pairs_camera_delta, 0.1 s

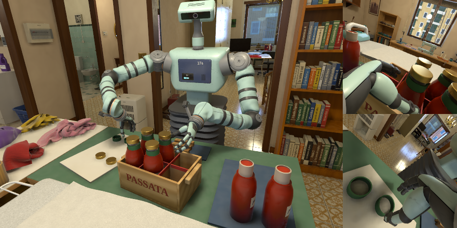R -227 96 1088, 3 93 35, 48 -32 81, 54, tips 12 6 104, 18 73 106, 4 73 106. L 7 107 777, -85 53 -7, -28 -33 90, 76, tips 13 5 104, 18 -84 105, 3 -84 105. Base. Camera 534, -3 -93 -36

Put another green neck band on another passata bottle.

R: position x=+0 y=+0 z=+0 grip=-1 thumb thumb_x=+0 thumb_y=+0 thumb_z=+0 index index_x=+0 index_y=+1 index_z=+0 middle middle_x=+0 middle_y=+1 middle_z=+0 | L: position x=+35 y=-15 z=-8 index index_x=+0 index_y=+0 index_z=+0 middle middle_x=+0 middle_y=+0 middle_z=+0 | base forward=+0 left=+0 turn_left=+0.0
